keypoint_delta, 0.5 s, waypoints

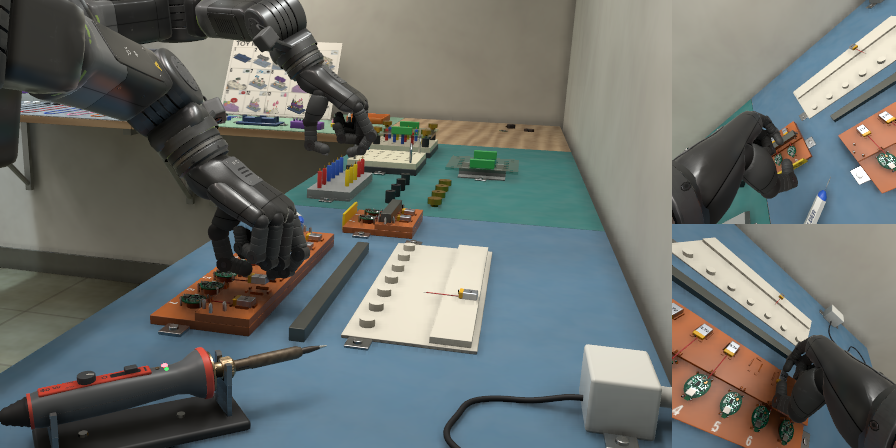R -75 256 747, 0 100 0, 97 0 -24, 7, tips 18 31 107, 18 61 108, 7 43 68, -10 41 61, -22 40 55. L 8 175 1085, 0 100 0, -97 0 23, 13, tips 18 -27 107, 17 -67 108, 7 -44 74, -10 -40 66, -21 -39 60. Base. Camera 1066, 1 25 97, 100 -3 0

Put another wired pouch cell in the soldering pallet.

R512509498479496506470501508t500501499i500497499m500500500r500500500l500500500 L500500500505500499496500501t500499500i500500500m500500500r500500500l501499499 B500500500
